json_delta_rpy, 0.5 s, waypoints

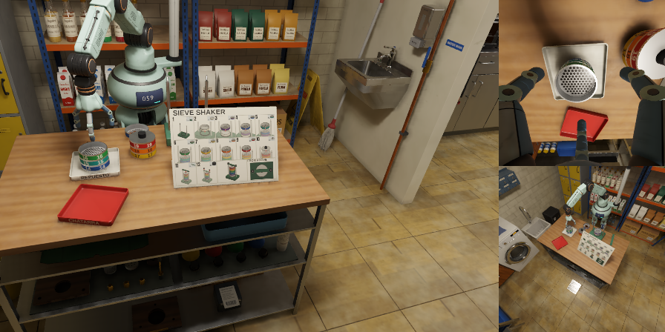R 481 -365 162, -1 1 -100, 75 66 0, 124, tips 0 -70 147, 61 35 147, -61 35 147. Base. Camera 1791 -581 879, -66 49 -57, 55 83 8

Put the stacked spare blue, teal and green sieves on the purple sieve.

{"arm": {"position": {"x": 17.1, "y": -20.4, "z": -32.2}, "rotation": {"roll": -0.3, "pitch": -0.4, "yaw": -0.1}, "grip": 0.88, "thumb": {"thumb_x": 0.0, "thumb_y": -0.4, "thumb_z": 0.0}, "index": {"index_x": 0.0, "index_y": 0.3, "index_z": -0.1}, "middle": {"middle_x": -0.2, "middle_y": 0.0, "middle_z": -0.1}}, "base": {"forward": -0.1, "left": 0.0, "turn_left": 0.0}}
